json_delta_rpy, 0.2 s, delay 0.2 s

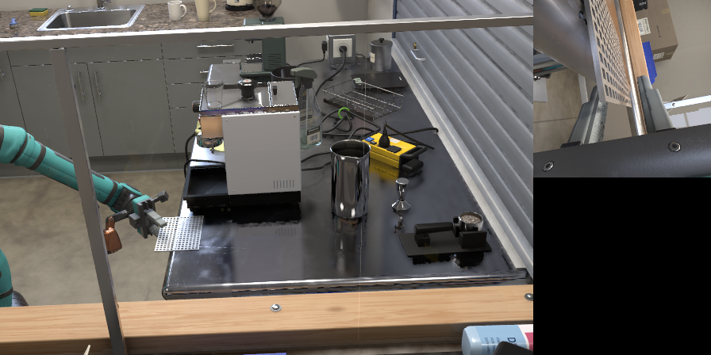R 533 -29 3, 46 -89 0, 0 0 100, 32. Base. Camera 567 -1562 959, 15 87 -47, 98 -19 -5

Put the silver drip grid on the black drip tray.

{}
